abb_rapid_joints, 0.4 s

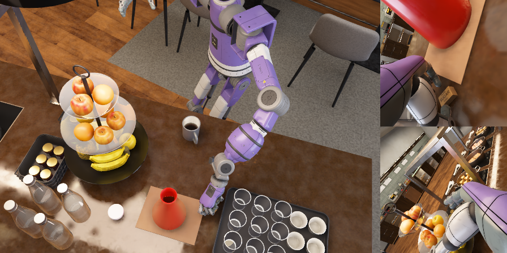R joints 105 39 -49 136 -124 90 -29, 404 -6 1420, 43 87 -25, 86 -47 -18, 96, tips 15 -12 123, 21 106 124, 4 106 125, -13 107 122. L joints 97 77 -124 71 55 -27 33, 411 642 912, -16 36 -92, -97 -23 7, 24, tips 16 -20 106, 17 -74 107, 6 -44 74, -10 -40 66. Torso joints 522. Camera 754 954 2225, -29 -45 -85, -88 48 4
T_ROB_R: MoveAbsJ [105.0,39.5,-48.7,135.6,-123.9,89.9,-28.9], vmax, fine, tool0;
T_ROB_R: g_MoveTo 96.0;
T_ROB_R: Set_thumb [15.0,-12.0,123.1];
T_ROB_R: Set_index [21.1,105.6,124.2];
T_ROB_R: Set_middle [4.0,106.3,125.3];
T_ROB_R: Set_ring [-12.5,106.7,121.6];
T_ROB_L: MoveAbsJ [96.6,77.3,-123.8,71.3,55.3,-27.4,33.0], vmax, fine, tool0;
T_ROB_L: g_MoveTo 24.3;
T_ROB_L: Set_thumb [16.3,-19.8,106.2];
T_ROB_L: Set_index [16.7,-74.4,107.5];
T_ROB_L: Set_middle [6.1,-43.7,74.2];
T_ROB_L: Set_ring [-9.9,-40.4,65.5];
Set_torso [521.9];

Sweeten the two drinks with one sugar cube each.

T_ROB_R: MoveAbsJ [104.9,39.5,-48.7,135.6,-123.9,89.9,-28.9], vmax, fine, tool0;
T_ROB_L: MoveAbsJ [94.9,76.3,-123.8,70.0,54.3,-26.0,34.9], vmax, fine, tool0;
T_ROB_L: g_MoveTo 24.0;
T_ROB_L: Set_thumb [16.3,-19.6,106.2];
T_ROB_L: Set_middle [6.1,-43.9,73.7];
T_ROB_L: Set_ring [-9.9,-40.5,65.3];
